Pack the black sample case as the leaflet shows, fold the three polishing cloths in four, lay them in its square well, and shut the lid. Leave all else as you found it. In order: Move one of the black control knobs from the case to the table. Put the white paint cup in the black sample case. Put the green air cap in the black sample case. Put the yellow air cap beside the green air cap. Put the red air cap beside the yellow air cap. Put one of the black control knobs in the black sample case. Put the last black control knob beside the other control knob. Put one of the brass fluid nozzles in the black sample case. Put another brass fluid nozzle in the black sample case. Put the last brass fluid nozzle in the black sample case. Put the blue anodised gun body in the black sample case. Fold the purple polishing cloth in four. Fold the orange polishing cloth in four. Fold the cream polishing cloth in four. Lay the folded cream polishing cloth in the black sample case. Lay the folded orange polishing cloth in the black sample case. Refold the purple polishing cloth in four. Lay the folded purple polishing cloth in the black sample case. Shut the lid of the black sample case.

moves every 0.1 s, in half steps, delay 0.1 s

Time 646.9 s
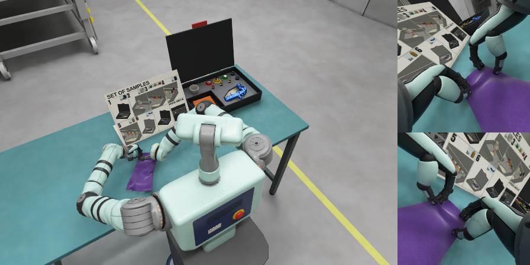C548 R439790467482598503487494599028t513519605i518559605m503560605e507705465 L421790466531595498473507404000t514465602i518453604m503453604e395740373

hold
R502500499
R502502499
R502504499
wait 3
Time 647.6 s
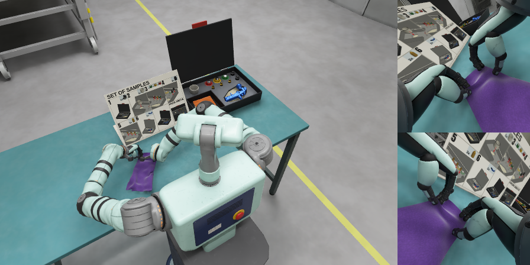C548 R439790467482598503487495599028t512519604i518559605m503560605e507705465 L421790466531595498473507404000t514465602i518453604m503453604e395740373

hold
hold
Rt501500500
hold
hold
R502504499
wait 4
Rt500502500i500499500
Rt501509498i500494499m500497499
R502506499t501516496i499490498m500495499
R502504499t501517495i499489497m500494499
Rt501513496m500495499
R501502497i500495499m500496500
